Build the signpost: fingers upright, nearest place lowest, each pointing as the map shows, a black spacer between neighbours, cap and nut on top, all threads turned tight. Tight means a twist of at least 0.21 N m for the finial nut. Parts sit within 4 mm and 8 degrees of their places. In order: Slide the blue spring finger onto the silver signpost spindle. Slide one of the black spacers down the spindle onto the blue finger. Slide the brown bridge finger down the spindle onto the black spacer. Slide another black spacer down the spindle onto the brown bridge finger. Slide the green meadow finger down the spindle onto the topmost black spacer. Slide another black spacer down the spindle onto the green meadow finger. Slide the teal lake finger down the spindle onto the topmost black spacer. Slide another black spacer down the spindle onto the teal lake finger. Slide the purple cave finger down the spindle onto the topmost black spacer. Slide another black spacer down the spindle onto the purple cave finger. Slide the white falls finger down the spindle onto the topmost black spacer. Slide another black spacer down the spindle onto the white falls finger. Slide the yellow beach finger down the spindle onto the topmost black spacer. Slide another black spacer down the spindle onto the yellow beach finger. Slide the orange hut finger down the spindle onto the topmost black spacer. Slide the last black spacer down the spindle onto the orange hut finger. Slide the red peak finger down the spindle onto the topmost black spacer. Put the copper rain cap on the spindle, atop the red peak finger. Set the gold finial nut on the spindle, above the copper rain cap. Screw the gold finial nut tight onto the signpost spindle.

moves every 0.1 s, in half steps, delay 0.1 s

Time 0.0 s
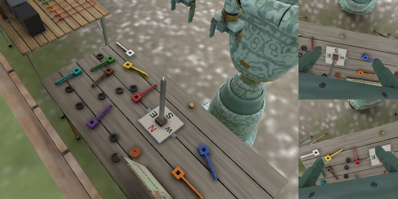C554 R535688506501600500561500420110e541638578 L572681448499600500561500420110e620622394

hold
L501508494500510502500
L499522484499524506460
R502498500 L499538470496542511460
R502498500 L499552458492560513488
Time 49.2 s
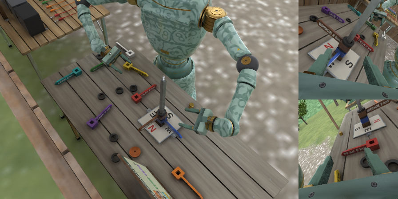C554 R463764494579527445439525425068e399717586 L535752404421539548541475588068e604704439

R451520581502430526500
R450518577494426527500
R448516576490422526500
R443514572486420525500
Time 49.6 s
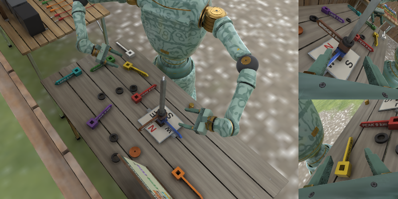C554 R452768512590543490480518404068e398712581 L535752404421539548541475588068e604704439

R442512568482420523500e495472460
R442510564479422520500e497468468
R445510560478426516500e498472476
R457508546484442511500
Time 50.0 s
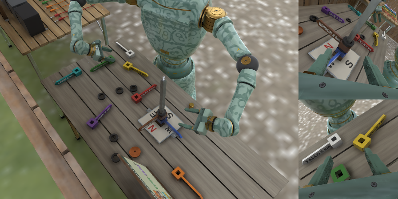C554 R440771527575559531535505406068e397707574 L535752404421539548541475588068e604704439

R469504532489458508500
R483502517495476505500
hold
hold
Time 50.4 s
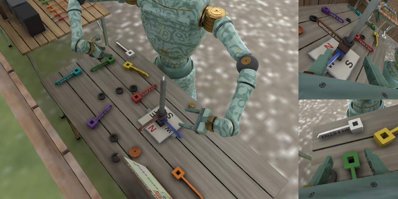C554 R433772534558566547563500422068e397703572 L535752404421539548541475588068e604704439

hold
R512518510
R521540517
R519560515
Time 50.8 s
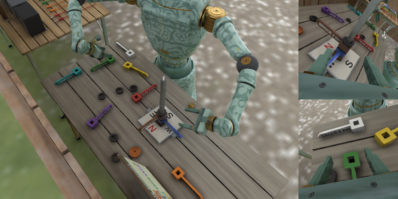C554 R434774534558566547563500422068e397704572 L535752404421539548541475588068e604704439

R512568510498500500500
R505558505
R501538504
R500518502
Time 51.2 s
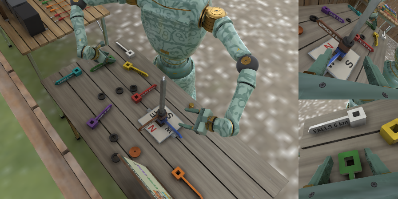C554 R437787537558566547563500422068e397710570 L535752404421539548541475588068e604704439

R500506500500500500460
R500500500500500500460
R500500500500500500460
R500500500500500500490
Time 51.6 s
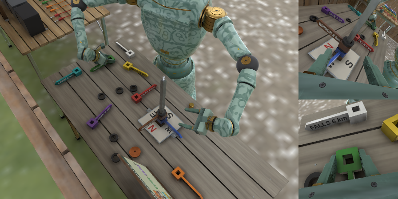C554 R437790537558566547563500422043e398712570 L535752404421539548541475588068e604704439

R500498502500500500490
R500498502498500500490
hold
R502500500500500500500
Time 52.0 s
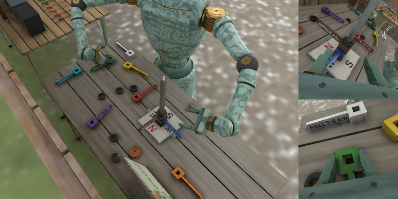C554 R437790537558567547563500422044e398712570 L535752404421539548541475588068e604704439

hold
hold
hold
R500474500
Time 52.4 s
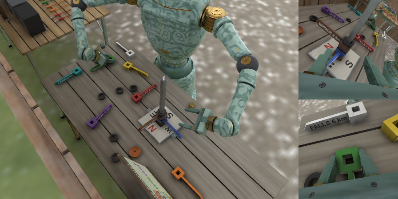C554 R437790537558566547563500422044e398712570 L535752404421539548541475588068e604704439

R502446500
R507416491501504504500
R513396478499510508500
R524392462498516512500
